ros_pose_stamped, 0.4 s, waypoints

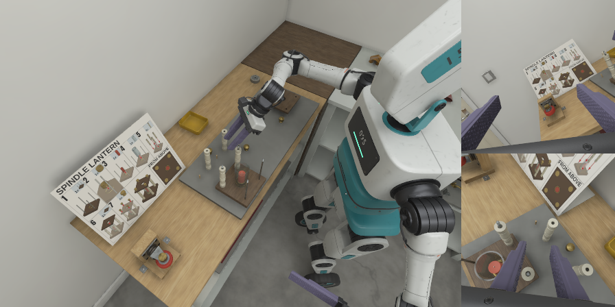R 544 -121 214, 53 15 -84, 27 -96 -1, 40. L 418 418 315, 83 -55 -7, -53 -75 -40, 128. Base. Camera 553 500 1012, -1 -58 -82, -100 0 2
right_pose: {position: {x: 0.5444, y: -0.1210, z: 0.2137}, orientation: {x: -0.949, y: -0.131, z: -0.283, w: 0.042}}
right_gripper: {position: 0.0404}
left_pose: {position: {x: 0.4177, y: 0.4183, z: 0.3151}, orientation: {x: 0.642, y: -0.350, z: 0.680, w: 0.060}}
left_gripper: {position: 0.1280}
base: {forward: 0.0000, left: 0.0000, turn_left: 0.000}

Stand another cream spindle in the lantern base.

right_pose: {position: {x: 0.6236, y: -0.1247, z: 0.1946}, orientation: {x: -0.948, y: -0.131, z: -0.287, w: 0.042}}
right_gripper: {position: 0.0451}
left_pose: {position: {x: 0.4179, y: 0.4182, z: 0.3149}, orientation: {x: 0.642, y: -0.350, z: 0.679, w: 0.060}}
base: {forward: -0.0001, left: 0.0000, turn_left: 0.000}
